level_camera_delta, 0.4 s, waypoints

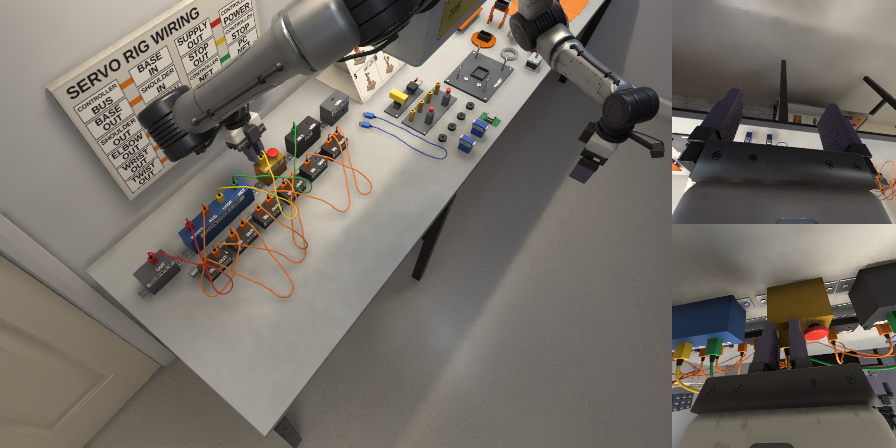R -212 895 749, 30 92 -24, 62 0 79, 15. L 594 816 659, 0 100 0, -61 0 -79, 94. Base. Camera 1760, 0 86 51, 100 0 0

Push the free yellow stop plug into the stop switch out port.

R500505498500500501515 L500500500 B500500500
